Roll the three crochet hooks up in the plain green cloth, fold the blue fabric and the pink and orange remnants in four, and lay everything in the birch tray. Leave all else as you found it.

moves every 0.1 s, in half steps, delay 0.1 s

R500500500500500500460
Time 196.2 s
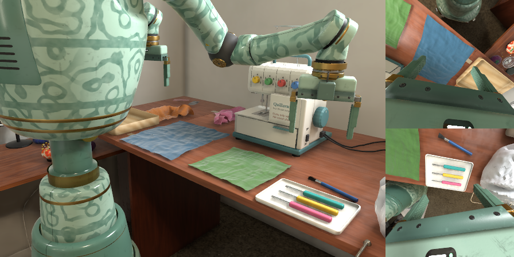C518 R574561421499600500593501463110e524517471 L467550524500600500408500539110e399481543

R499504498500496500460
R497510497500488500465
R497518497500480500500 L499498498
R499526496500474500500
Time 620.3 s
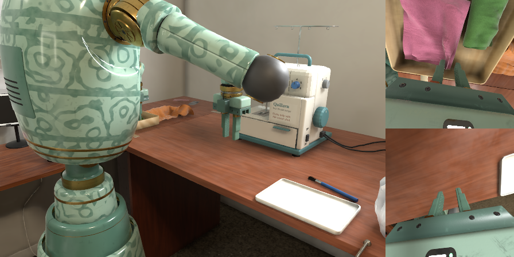C518 R531584480500600500565500424030e538527408 L443597578500600500573500569024e383512605

L500480500
L498480501
L498480501
L500480500
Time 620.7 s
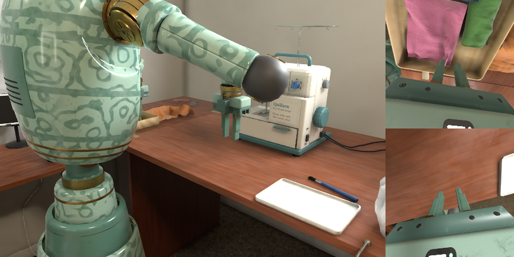C518 R531584480500600500565500424030e538527408 L443593578500600500573500569024e382510605

L500480500
L501484502
L501488502
hold
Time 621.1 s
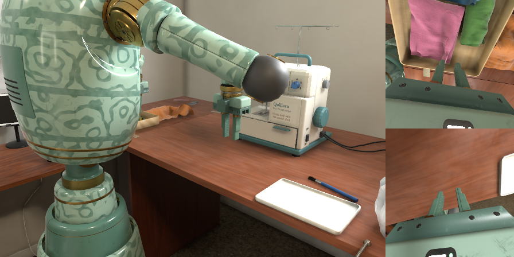C518 R531584480500600500565500424030e538527408 L444589578500600500573500569024e381509605

hold
hold
L506490508500508500511
L515478521500516500500
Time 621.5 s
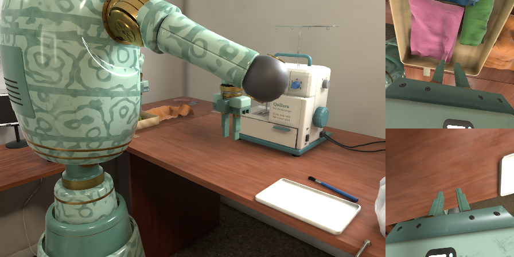C518 R531584480500600500565500424030e538527408 L444588579500600500574500567026e382508605

L524466532500526500500
L531460539500534500500
L536462545502536499500
L536470545503536500500
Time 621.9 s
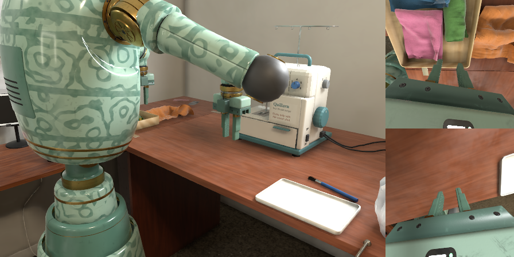C518 R531584480500600500565500424030e538527408 L450581587500600500587500549035e384505606

L535478544506534498500
L532488541509534498500
L531492539510534497500e517496501
L534494540512536495500e517496501
